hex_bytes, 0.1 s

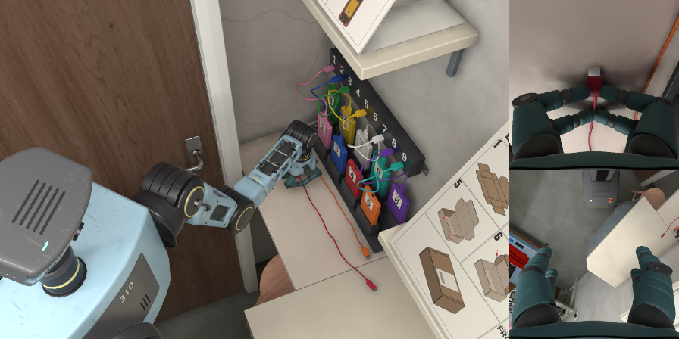R -129 675 120, 0 100 0, 49 0 87, 112, tips 19 -66 131, 19 66 131, -19 66 131, -19 -66 131. L 59 1248 883, 0 100 2, 92 0 40, 9, tips 19 13 106, 19 -12 106, -19 -5 108, -19 6 108. Base. Camera 1240, -5 80 60, 100 6 0

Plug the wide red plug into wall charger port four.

8008008008008008000008008008008008008008008008008008008007FE8027F1800800800FFF800800800800800800800800800800800800800800800
